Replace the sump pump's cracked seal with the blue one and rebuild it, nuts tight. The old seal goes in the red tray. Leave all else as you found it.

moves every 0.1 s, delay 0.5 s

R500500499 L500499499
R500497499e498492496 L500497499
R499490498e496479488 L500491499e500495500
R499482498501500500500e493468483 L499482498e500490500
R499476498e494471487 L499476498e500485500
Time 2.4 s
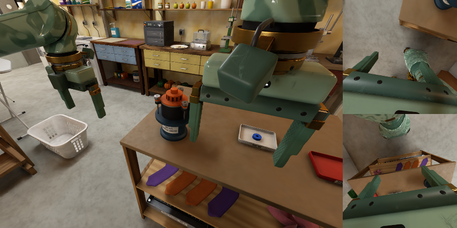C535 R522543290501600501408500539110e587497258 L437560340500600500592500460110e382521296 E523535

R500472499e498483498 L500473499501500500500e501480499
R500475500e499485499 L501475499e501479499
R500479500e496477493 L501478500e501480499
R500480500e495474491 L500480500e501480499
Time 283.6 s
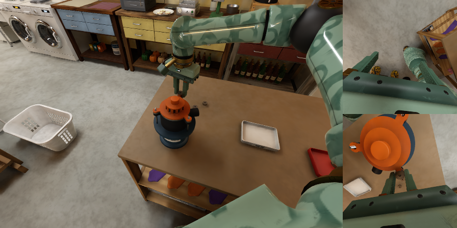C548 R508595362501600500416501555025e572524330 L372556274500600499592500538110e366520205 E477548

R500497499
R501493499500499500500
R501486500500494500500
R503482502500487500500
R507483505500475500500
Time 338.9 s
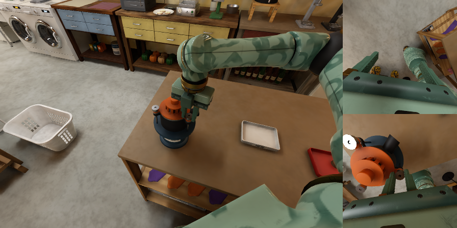C548 R514595332500600500583500443024e586535326 L372556274500600499592500538110e366520205 E477548

R500499500500561500500
R500499500500561500500
R500499500500561500500
R500499500500560500500
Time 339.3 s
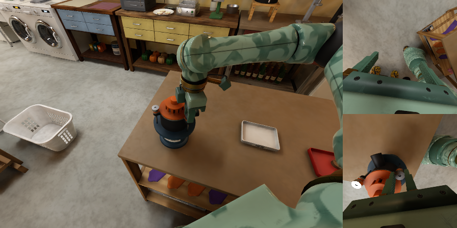C548 R514595333501600501507501400024e586530326 L372556274500600499592500538110e366520205 E477548

R500499499500555500500
R500499499500546500510
R500499499500527500500
R500499500500510500500
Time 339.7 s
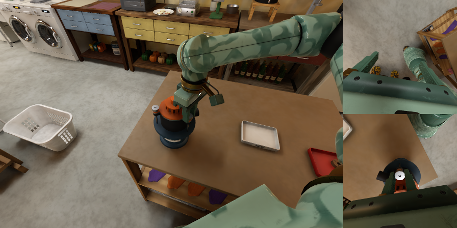C548 R514595333501600501426501432024e585525326 L372556274500600499592500538110e366520205 E477548

hold
hold
hold
R500500499500481500500
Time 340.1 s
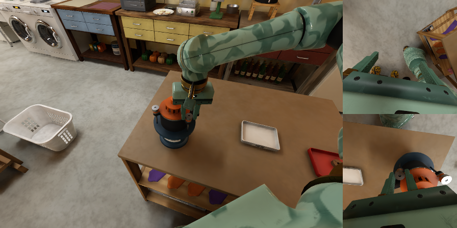C548 R514595333501600501400501498027e584520325 L372556274500600499592500538110e366520205 E477548

R500500499500461500500
R500500499500449500500
R501499500500443500500
R501499500500440500500
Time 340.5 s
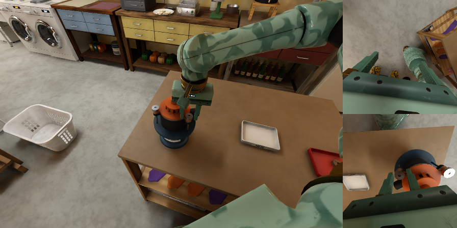C548 R514595333501600501401501514034e583520325 L372556274500600499592500538110e366520205 E477548

R500500500500439500500
R500500500500439500500
R500500500500439500500
R500500499500439500500
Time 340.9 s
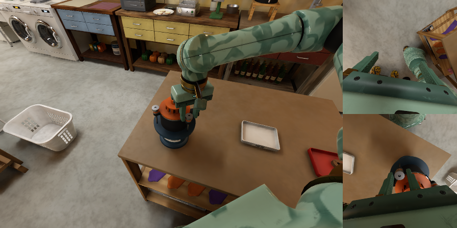C548 R514595332501600501409501458034e584523326 L372556274500600499592500538110e366520205 E477548

R500500499500439500500
R501500500500439500500e501508500
R501500500500439500500
R500499500500439500500
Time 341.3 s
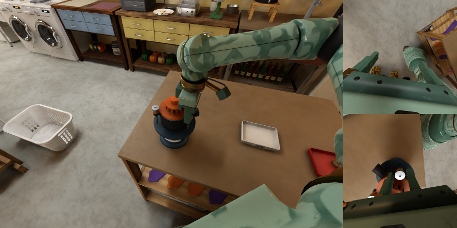C548 R514595333501600501466501406034e585528326 L372556274500600499592500538110e366520205 E477548

R500500500500439500500
R500500500500439500500
R501500499500439501500
R500499499500439501500
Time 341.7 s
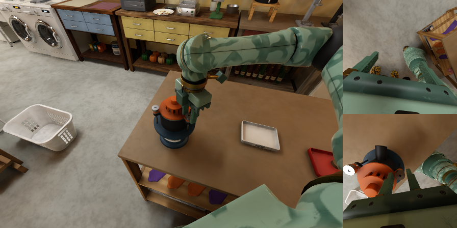C548 R514595333501600500562500421034e586533326 L372556274500600499592500538110e366520205 E477548

R500500500500439500500
R500500500500439500500
R500500500500439500500
R501500499500439500500
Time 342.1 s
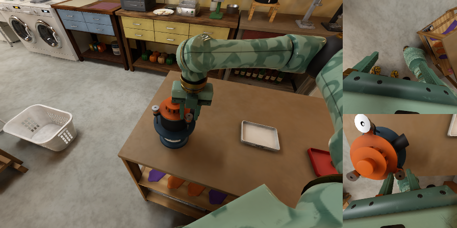C548 R514595333501600500600499499034e586538326 L372556274500600499592500538110e366520205 E477548

R501500499500440500500
R500499500500446500500
R500499500500454500478
R500500500500472500500
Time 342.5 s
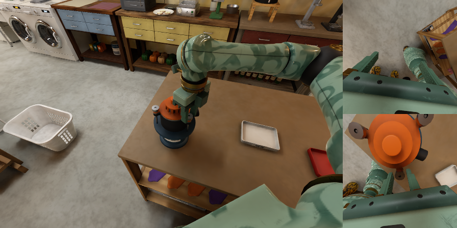C548 R514595333501600500563499578034e586544326 L372556274500600499592500538110e366520205 E477548

hold
hold
hold
hold
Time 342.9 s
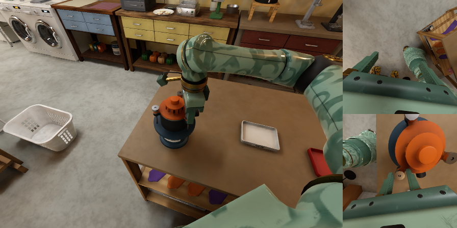C548 R514595333501600501485500599034e585549326 L372556274500600499592500538110e366520205 E477548

R500499500500503500500
R500499500500518500500
R500499500500536500500
R500499500500549500500
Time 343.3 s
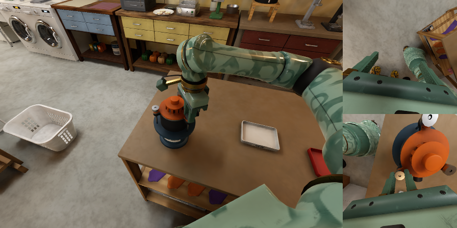C548 R514595333501600500469500595024e585550326 L372556274500600500592500538110e366520205 E477548

R500499500500556500500
R500499500501558500500
R500499500501559500500
R500499500500559500500
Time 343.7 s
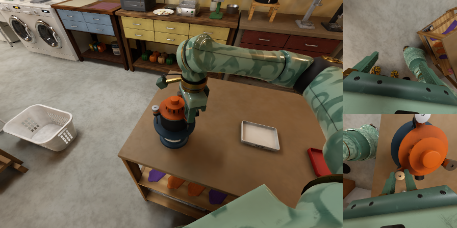C548 R514595333501600500486500599024e585550326 L372556274500600499592500538110e366520205 E477548

R500499500500559499500
R500499500500559499500
R500499500500559500500
R500499500501560500500
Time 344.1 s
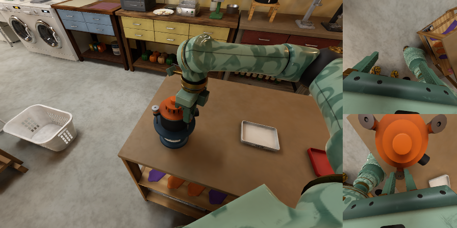C548 R514595333500600500563499578024e586545326 L372556274500600499592500538110e366520205 E477548

R500499500500560499500
R500499500500559500500
R500499500500559500500
R500499500500559500500
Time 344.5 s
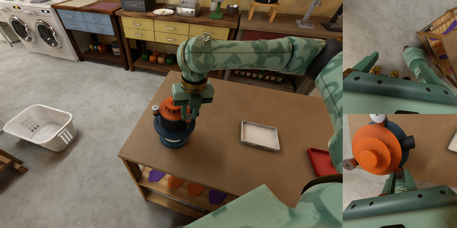C548 R514595333500600500600500502024e586539326 L372556274500600499592500538110e366520205 E477548

R500499500500559500500
R500499500500560499500
R500499500500559499500
R500499500500559500500
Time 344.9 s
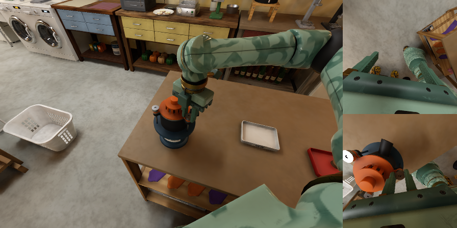C548 R514595333501600501566500425024e586535326 L372556274500600499592500538110e366520205 E477548

R500499500500560500500
R500499500501560500500
R500499500501559500500
R500498500500555500500
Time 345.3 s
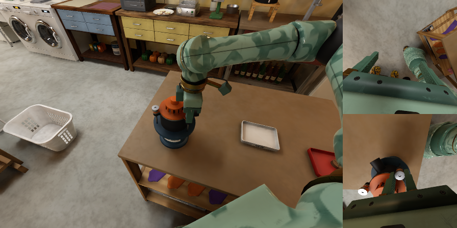C548 R514595333501600501484501401024e585530326 L372556274500600499592500538110e366520205 E477548

R500498499500550500500
R500498499500540500500
R500497499500529500500
R499497499500522500500
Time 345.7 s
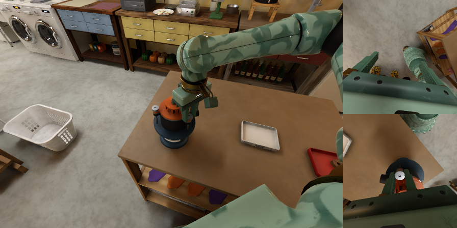C548 R514595333501600501415501448024e584525326 L372556274500600499592500538110e366520205 E477548

R499497500500519500500
R499497500500512500500
hold
hold
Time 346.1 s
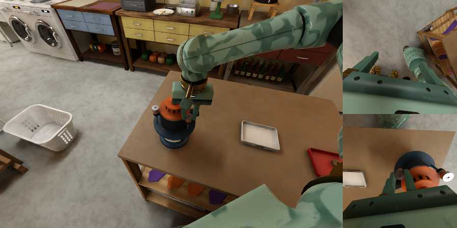C548 R514595333501600500400501510023e583520325 L372556274500600499592500538110e366520205 E477548

R500497500500502500511
hold
R500497500500502500500
hold
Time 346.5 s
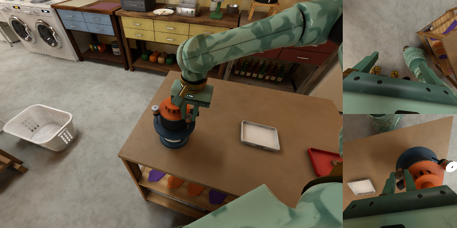C548 R514595333501600500404501529023e582518325 L372556274500600499592500538110e366520205 E477548

hold
R500497499
R500492499
R500483499
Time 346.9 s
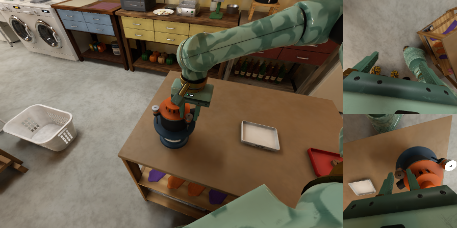C548 R514594333501600500405501530034e583518325 L372556274500600500592500538110e366520205 E477548

R501475498500498500500
R503469495500493500500
R505467489500486500540
R511469479500479500540
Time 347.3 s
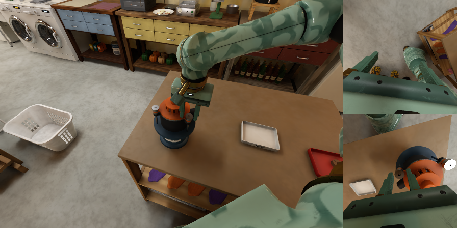C548 R514594333501600500405501531034e583518325 L372556274500600499592500538110e366520205 E477548

R517471468500473500540
R522475459500470500500
R524479455500468499500
R522485458499468499500
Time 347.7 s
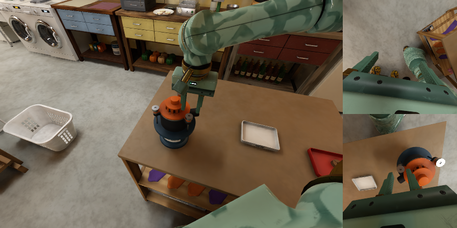C548 R515583331501600500403501524034e584513323 L372556274500600499592500538110e366520205 E477548

R519492464499470499500
R513498476499477499500
R507501488499484499500
R502501495499492499500
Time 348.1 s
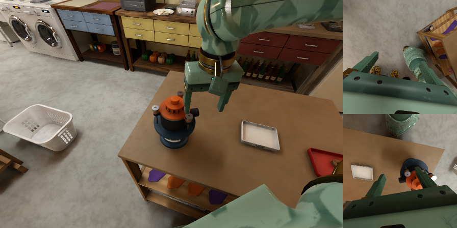C548 R522571317500600501401501485079e593509317 L372556274501600499592500538110e366520205 E477548

hold
R500500499
hold
hold
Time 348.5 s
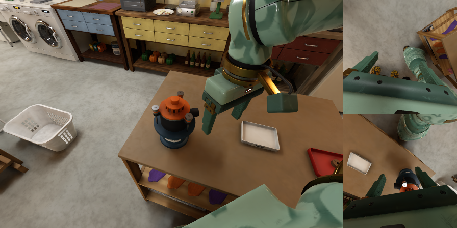C548 R528568305501600501414501449079e600510312 L372556274500600499592500538110e366520205 E477548

hold
hold
hold
hold
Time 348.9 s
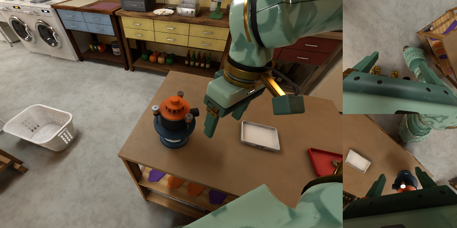C548 R529568304502600501417502445079e600510312 L372556274500600499592500538110e366520205 E477548

hold
hold
hold
hold
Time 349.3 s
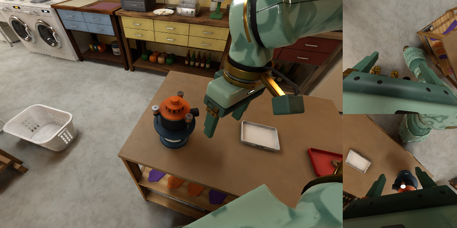C548 R529568304502600501416502445079e600510312 L372556274500600499592500538110e366520205 E477548

hold
hold
hold
hold
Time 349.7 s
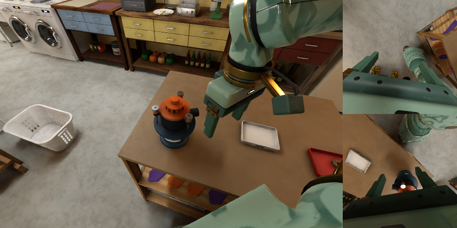C548 R529568304502600501416502445079e600510312 L372556274500600499592500538110e366520205 E477548

done
